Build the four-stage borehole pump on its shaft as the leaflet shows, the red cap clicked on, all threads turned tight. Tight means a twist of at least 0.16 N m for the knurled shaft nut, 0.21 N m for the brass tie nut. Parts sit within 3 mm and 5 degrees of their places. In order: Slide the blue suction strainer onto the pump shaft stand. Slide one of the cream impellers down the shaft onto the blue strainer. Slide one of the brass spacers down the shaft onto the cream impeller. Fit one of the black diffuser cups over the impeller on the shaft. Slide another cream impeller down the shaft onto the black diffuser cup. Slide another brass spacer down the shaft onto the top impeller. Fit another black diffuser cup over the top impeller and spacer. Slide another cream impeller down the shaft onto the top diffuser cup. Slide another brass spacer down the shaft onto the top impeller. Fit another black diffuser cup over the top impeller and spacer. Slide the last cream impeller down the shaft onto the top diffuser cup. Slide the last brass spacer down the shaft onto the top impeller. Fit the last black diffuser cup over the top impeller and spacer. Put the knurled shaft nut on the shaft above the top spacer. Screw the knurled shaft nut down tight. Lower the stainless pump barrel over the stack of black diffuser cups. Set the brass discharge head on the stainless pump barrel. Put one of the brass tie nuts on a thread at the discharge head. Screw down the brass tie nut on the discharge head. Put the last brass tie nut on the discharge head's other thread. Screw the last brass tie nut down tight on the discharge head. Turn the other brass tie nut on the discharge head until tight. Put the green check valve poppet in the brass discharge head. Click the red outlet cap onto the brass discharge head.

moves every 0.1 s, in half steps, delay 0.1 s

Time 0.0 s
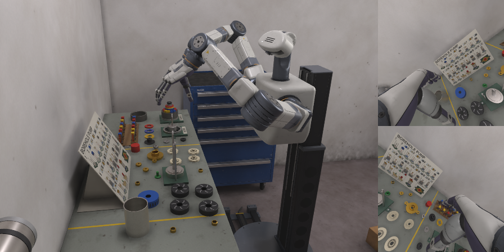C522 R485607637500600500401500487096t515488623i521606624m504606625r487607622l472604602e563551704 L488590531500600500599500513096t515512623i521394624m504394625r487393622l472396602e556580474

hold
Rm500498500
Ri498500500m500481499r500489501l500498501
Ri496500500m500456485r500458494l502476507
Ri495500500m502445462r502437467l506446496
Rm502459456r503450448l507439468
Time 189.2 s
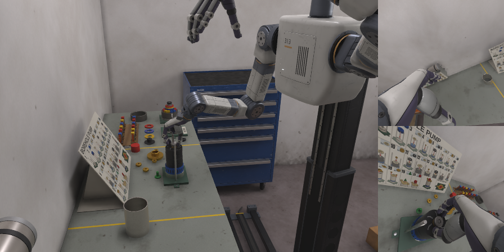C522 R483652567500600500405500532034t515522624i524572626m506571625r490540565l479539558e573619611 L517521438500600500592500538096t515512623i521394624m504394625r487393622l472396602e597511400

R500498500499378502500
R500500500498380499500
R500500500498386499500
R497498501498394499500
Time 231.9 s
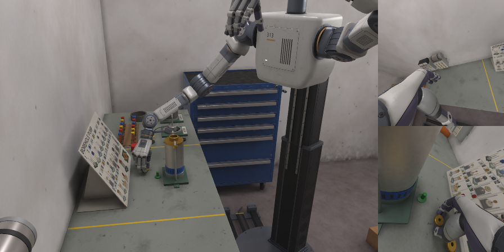C522 R449691579500600500470500405025t515527624i523567625m506566625r490540566l478539560e516607639 L539521466500600500579500561096t515512623i521394624m504394625r487393622l472396602e626511450

Rt500503500i500495500m500495500
Rt500501500i500499500m500499500
Rt500506498i500499499m500499498r500500498l501500499
Rt501511497i499497499m500497498r500500497l501500497
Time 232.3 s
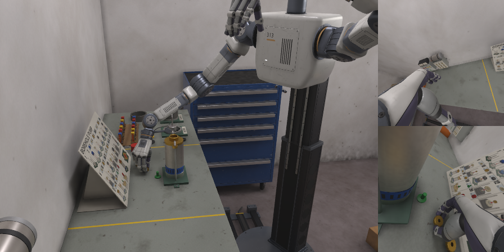C522 R449690579500600500470500405022t515527624i524565626m506564626r490540566l479539560e516607639 L539521466500600500579500561096t515512623i521394624m504394625r487393622l472396602e626511450

R500500500t501512497i499495499m500495498
Ri499494498m500494498r500500497l501500497
Rr500500497l501500497
Rr500500497
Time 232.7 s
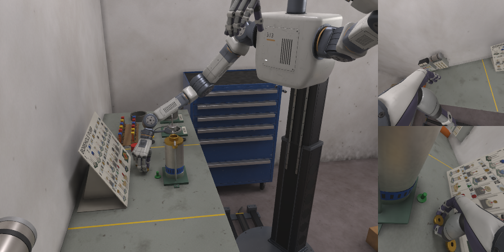C522 R449691579500600500470500405020t515529624i524564625m506564625r490540562l479539556e516607639 L539521466500600500579500561096t515512623i521394624m504394625r487393622l472396602e626511450

Rr500500497l500500498
R500496500r500500497l500500498
R500482500500498500500
R500464500500494500500r500501498l500501498
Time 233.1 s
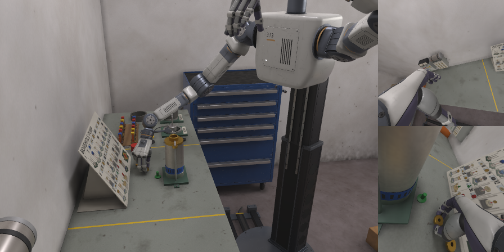C522 R449689579500600500470500405020t515529624i524564625m506564625r490540559l479539553e516607640 L539521466500600500579500561096t515512623i521394624m504394625r487393622l472396602e626511450

R499434502500480500500
R500410500500466500500e473464534
R497390501500454500500r499501499l500501499e464454531
R500384500498450499500e460452523
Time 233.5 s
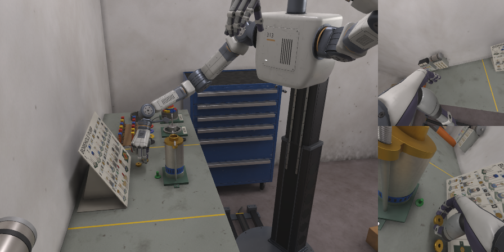C522 R448673579499600500490500400020t515529624i524564625m506564625r490541557l479540552e512600647 L539521466500600500579500561096t515512623i521394624m504394625r487393622l472396602e626511450

R503380497499446497500
R512382492501444498500r500501499l500501499
R528388479500440500500
R546400467498436499500
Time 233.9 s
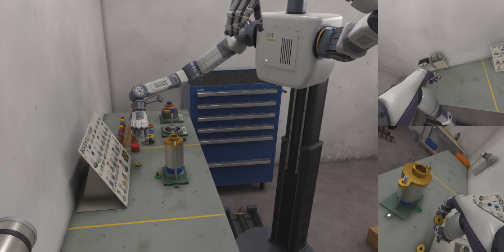C522 R451650577499600500529500404020t515529624i524564625m506563625r490542556l478542551e505592648 L539521466500600500579500561096t515512623i521394624m504394625r487393622l472396602e626511450

R563418457501434498500
R576430447501434498500
R585446440501436498500
R591458436499438497500
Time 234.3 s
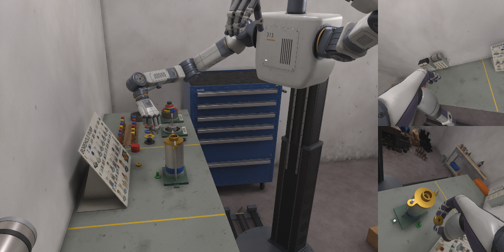C522 R465635568499600500567500426020t515529624i524564625m506563625r490542556l478542551e500589643 L539521466500600500579500561096t515512623i521394624m504394625r487393622l472396602e626511450

R594470435498444499500
R587478441500452500500
R567486454500462500500
R545492469501474498500
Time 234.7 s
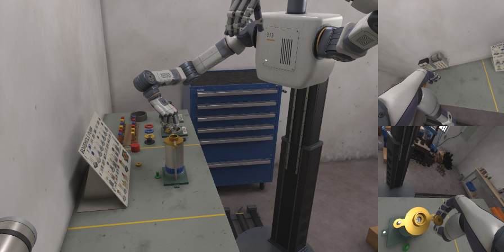C522 R482630556499600499589500454020t515529624i524564625m506563625r490542556l478542551e499591633 L539521466500600500579500561096t515512623i521394624m504394625r487393622l472396602e626511450

R524496484
hold
hold
hold
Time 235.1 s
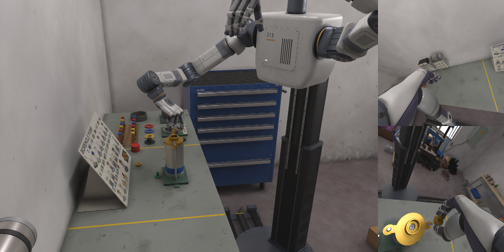C522 R485630554500600500591500458020t515529624i524564625m506563625r490542556l478542551e499592631 L539521466500600500579500561096t515512623i521394624m504394625r487393622l472396602e626511450

hold
hold
hold
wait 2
R498514499
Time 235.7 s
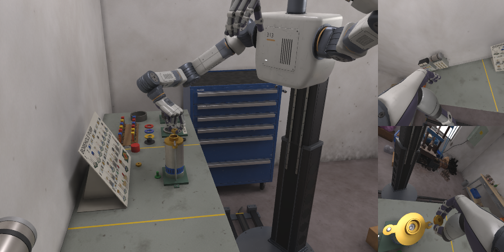C522 R485630554500600500591500458020t515529624i524564625m506563625r490542556l478542551e499592631 L539521466500600500579500561096t515512623i521394624m504394625r487393622l472396602e626511450

R499528497
R500538496
R500538494
R500532496
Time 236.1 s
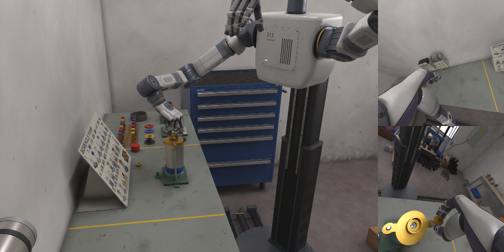C522 R485636553500600500591500458020t515529624i524564625m506563625r490542556l478542551e500593630 L539521466500600500579500561096t515512623i521394624m504394625r487393622l472396602e626511450

R501524498
R500518500
R500516500
R500516500
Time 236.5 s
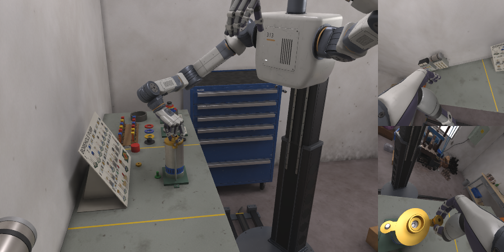C522 R485641553500600500591500458020t515529624i524564625m506563625r490542556l478542551e501595629 L539521466500600500579500561096t515512623i521394624m504394625r487393622l472396602e626511450

R500514500500504500500
R500510500500524500500
R497502501500550500500
R499502502499582502500
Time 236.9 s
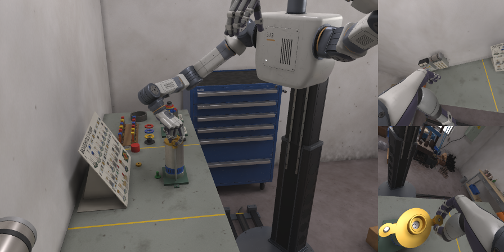C522 R485643553500600500583500444020t515529624i524564625m506563625r490542556l478542551e503596633 L539521466500600500579500561096t515512623i521394624m504394625r487393622l472396602e626511450

R499502502500604500500
R499502502500614500500
R499502502500618500500
R499502502499614502500
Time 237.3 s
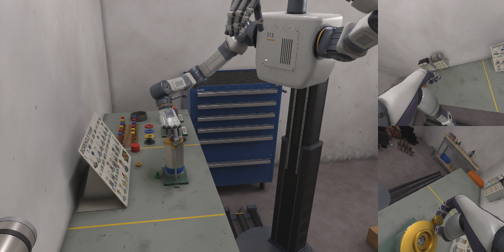C522 R485643553500600500522500402020t515529624i524564625m506563625r490542556l478542551e512599649 L539521466500600500579500561096t515512623i521394624m504394625r487393622l472396602e626511450

R499502502498614499500
R500502500498614499500e571554501
R500502500500616500500
R499502502502618501500
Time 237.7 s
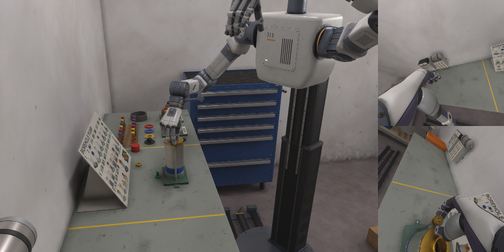C522 R485643553501600499446500416020t515529624i524564625m506563625r490542556l478542551e525609651 L539521466500600500579500561096t515512623i521394624m504394625r487393622l472396602e626511450

R499502502502618501500
R500502500502620501500
R500500500502618501500
R500500500502600501500
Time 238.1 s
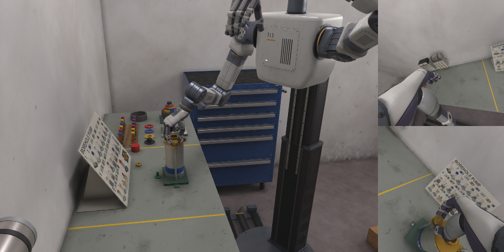C522 R485643554500600499402500482020t515529624i524564625m506563625r490542556l478542551e541622631 L539521466500600500579500561096t515512623i521394624m504394625r487393622l472396602e626511450

R500502500502576501500t501509498i499496499m500497499r500501500
R497502501502544501500t500503500i500498500m500499500
R497500501t500499500i500501500m500501500r500499500
Rt500497500i500503500m500503500r500499500
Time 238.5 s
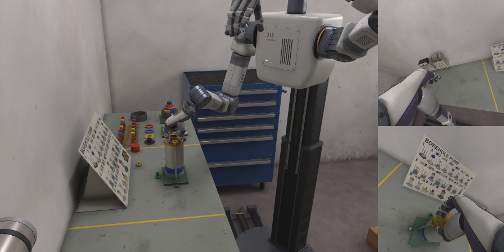C522 R485643554500600499402500518022t515527624i524564625m506563625r490542556l478542551e546624619 L539521466500600500579500561096t515512623i521394624m504394625r487393622l472396602e626511450

Rt500496500i500506500m500505500
Rm500505500
Ri500502500m500504500l500500501
Ri500501500m500503500r500498503l500499501
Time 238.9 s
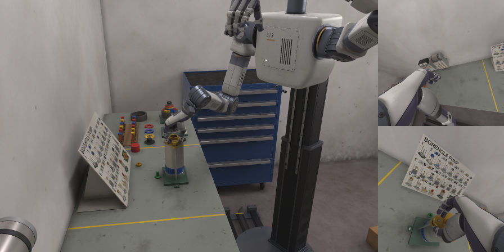C522 R485643554500600500402500517031t514523624i524570625m507569625r490542556l478542551e546624619 L539521466500600500579500561096t515512623i521394624m504394625r487393622l472396602e626511450

Ri500501500r500499506l501498505
R500500500500496500500t501499500r500499505l501497505
R500500500500478500500l501499505
R501500498500456500500m500501500r500500502l500500504
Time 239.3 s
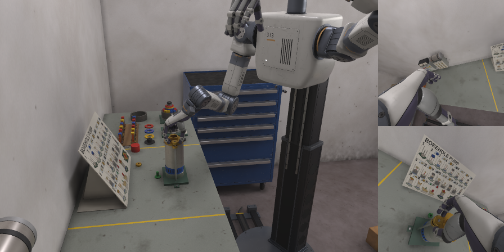C522 R485643554500600500401500512033t515523624i524571625m507571625r490540562l479539556e545624621 L539521466500600500579500561096t515512623i521394624m504394625r487393622l472396602e626511450

R501500498500426500500r500500502e467482581
R500498500500404500500r500500502
R499498502500392500500r500500502l500500501
R499500502498388499500r500500502
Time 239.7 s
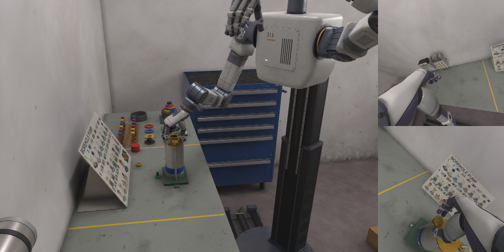C522 R485643553500600501412500453034t515523624i524571625m507572625r490540564l478539559e537618639 L539521466500600500579500561096t515512623i521394624m504394625r487393622l472396602e626511450

R500500500498388499500
R498498499498386499500
R498498499499388497500
R497498501499390497500e423436509
